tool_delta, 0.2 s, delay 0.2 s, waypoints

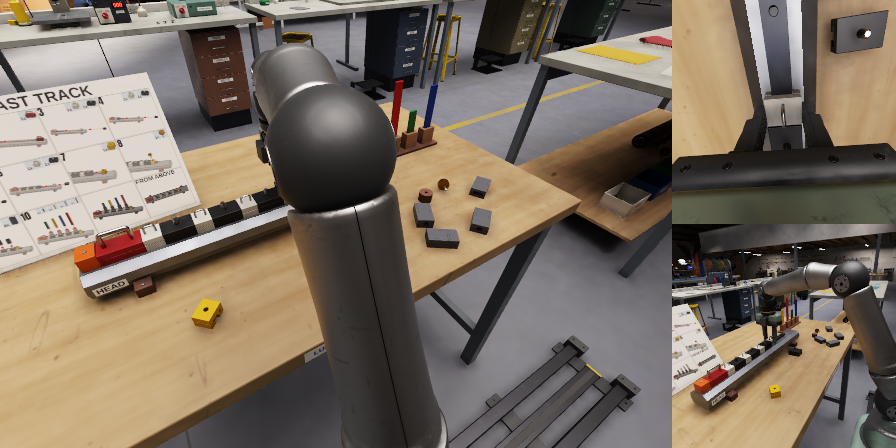R -105 395 569, -1 100 -2, 51 -1 -86, 37. Base. Head -30 41. Camera 1331, 0 66 76, 100 0 0

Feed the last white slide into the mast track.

R500500500500500500519 B500500500
